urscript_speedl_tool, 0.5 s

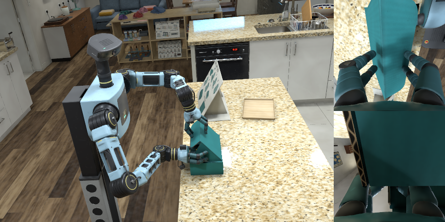R 91 940 1300, 99 6 -8, 9 -2 100, 0, tips 18 -7 130, 19 6 130, -19 6 128, -19 -6 127. L 71 874 1411, 25 97 -2, -97 25 7, 56, tips 18 37 132, 19 -35 131, -19 -35 131, -19 36 132. Base. Camera 1969, -5 46 88, 99 10 0

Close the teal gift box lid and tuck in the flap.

speedl(in_tool([0.002, -0.004, -0.033, -0.01, 0.01, -0.04]), a=5) # right
rq_move(202) # right
set_thumb([0.000, -0.075, 0.023]) # right
set_index([0.000, 0.102, 0.047]) # right
set_middle([0.000, 0.091, 0.039]) # right
set_ring([0.000, -0.089, 0.041]) # right
speedl(in_tool([0.000, -0.004, 0.004, 0.00, 0.00, 0.00]), a=5) # left
rq_move(176) # left
set_thumb([0.000, -0.014, -0.003]) # left
set_index([0.000, 0.018, -0.002]) # left
set_middle([0.000, 0.019, -0.002]) # left
set_ring([0.000, -0.021, -0.004]) # left
set_base([0.000, 0.000, 0.000])
